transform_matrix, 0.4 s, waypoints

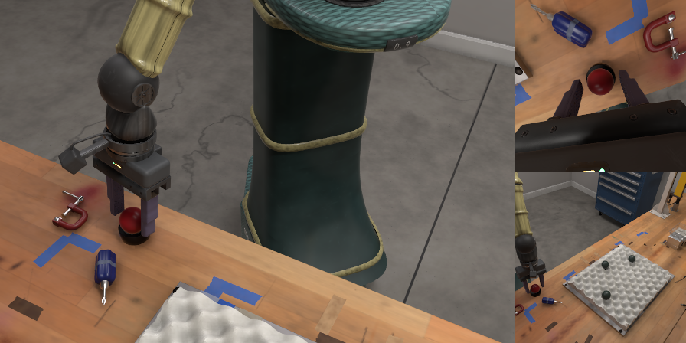R 385 -489 39, 10 -14 -98, -83 -55 0, 57. Camera 985 -484 679, -69 22 -69, 30 95 0
matrix: 0.545 -0.833 0.099 0.385 -0.820 -0.553 -0.145 -0.489 0.176 -0.002 -0.984 0.039; gripper: 0.057

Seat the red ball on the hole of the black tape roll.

matrix: 0.545 -0.833 0.099 0.384 -0.820 -0.554 -0.145 -0.488 0.175 -0.002 -0.985 0.066; gripper: 0.072
